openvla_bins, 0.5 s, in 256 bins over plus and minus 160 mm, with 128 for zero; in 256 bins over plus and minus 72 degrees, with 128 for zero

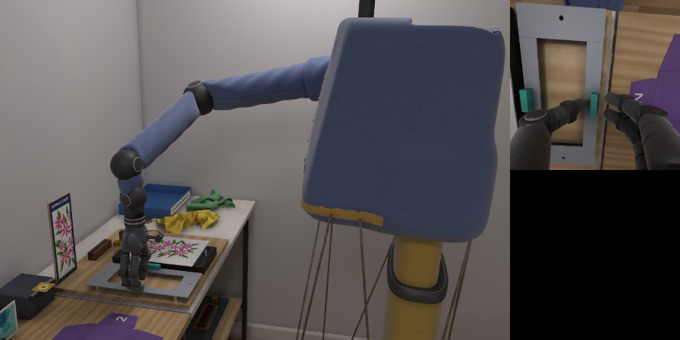R -357 331 1385, -2 96 27, -19 26 -95, 32, tips 0 -28 177, 15 26 178, -15 27 178. Base. Camera 778, 2 -96 -27

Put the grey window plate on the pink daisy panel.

128 141 132 128 128 128 53 128 128 128 128 128 128 128 128 128 128 128 128
